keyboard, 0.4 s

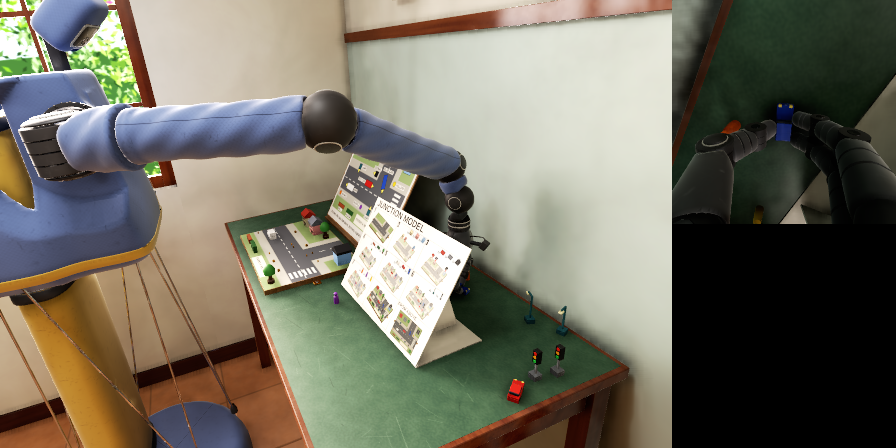R 294 677 1058, 0 100 0, -67 0 -74, 18, tips 0 -21 177, 15 20 178, -15 19 178. Base. Camera 702, -4 39 92, 100 10 0

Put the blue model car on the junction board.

> r8 x16 thumb 0 3 -1 index 0 -2 -1 middle 0 -2 -1
